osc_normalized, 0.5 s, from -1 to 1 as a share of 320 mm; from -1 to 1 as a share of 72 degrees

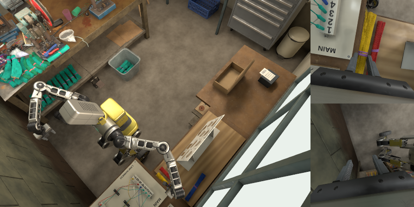R 381 -221 220, -1 0 -100, -100 1 1, 60. L 20 652 86, 0 -34 -94, -100 2 -1, 27. Base. Camera 103 698 1697, -27 -32 -91, -70 72 -5

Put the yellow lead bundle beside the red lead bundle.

[0.000, 0.000, 0.000, 0.000, 0.000, 0.000, -0.08, -0.003, 0.004, -0.008, -0.005, 0.002, 0.000, 0.68, 0.000, 0.000, 0.000]
